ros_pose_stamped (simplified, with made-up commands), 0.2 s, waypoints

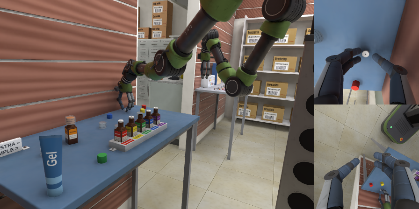R 501 -375 998, -5 5 -100, -70 71 7, 33, tips 0 -25 146, 12 24 146, -12 24 146. L 751 32 814, -4 -1 -100, 99 16 -4, 25, tips 0 22 146, 12 -21 147, -12 -20 147. Base. Camera -155 765 1091, 66 -72 -22, -73 -68 4
right_pose: {position: {x: 0.5010, y: -0.3755, z: 0.9979}, orientation: {x: 0.382, y: -0.924, z: -0.034, w: 0.012}}
right_gripper: {position: 0.0328}
right_thumb: {thumb_x: 0.0000, thumb_y: -0.0255, thumb_z: 0.1457}
right_index: {index_x: 0.0115, index_y: 0.0244, index_z: 0.1464}
right_middle: {middle_x: -0.0115, middle_y: 0.0244, middle_z: 0.1464}
left_pose: {position: {x: 0.7507, y: 0.0318, z: 0.8144}, orientation: {x: -0.648, y: -0.762, z: 0.017, w: 0.012}}
left_gripper: {position: 0.0252}
left_thumb: {thumb_x: 0.0000, thumb_y: 0.0219, thumb_z: 0.1456}
left_index: {index_x: 0.0115, index_y: -0.0205, index_z: 0.1466}
left_middle: {middle_x: -0.0115, middle_y: -0.0202, middle_z: 0.1465}
base: {forward: 0.0000, left: 0.0000, turn_left: 0.000}

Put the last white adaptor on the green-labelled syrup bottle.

right_pose: {position: {x: 0.5017, y: -0.3754, z: 0.9975}, orientation: {x: 0.382, y: -0.924, z: -0.034, w: 0.012}}
right_gripper: {position: 0.0330}
right_thumb: {thumb_x: 0.0000, thumb_y: -0.0258, thumb_z: 0.1458}
right_index: {index_x: 0.0115, index_y: 0.0247, index_z: 0.1465}
right_middle: {middle_x: -0.0115, middle_y: 0.0247, middle_z: 0.1465}
left_pose: {position: {x: 0.7515, y: 0.0315, z: 0.8069}, orientation: {x: -0.648, y: -0.761, z: 0.016, w: 0.012}}
left_gripper: {position: 0.0108}
left_thumb: {thumb_x: 0.0000, thumb_y: 0.0150, thumb_z: 0.1456}
left_index: {index_x: 0.0115, index_y: -0.0146, index_z: 0.1466}
left_middle: {middle_x: -0.0115, middle_y: -0.0147, middle_z: 0.1465}
base: {forward: -0.0004, left: 0.0000, turn_left: 0.000}
